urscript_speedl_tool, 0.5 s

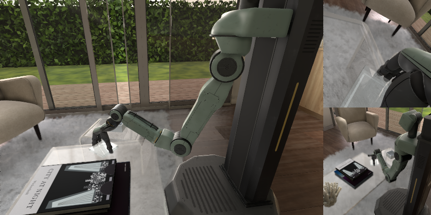R -338 600 833, -4 100 -7, -84 0 54, 115, tips 19 -12 148, 27 122 150, 5 121 150, -16 121 146. Camera 1003, 0 40 92, 100 1 0

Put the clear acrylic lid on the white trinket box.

speedl(in_tool([-0.003, 0.003, -0.043, 0.00, 0.00, 0.00]), a=5)
rq_move(34)
set_thumb([0.000, 0.000, 0.000])
set_index([0.000, 0.000, 0.000])
set_middle([0.000, 0.000, 0.000])
set_ring([0.000, 0.000, 0.000])
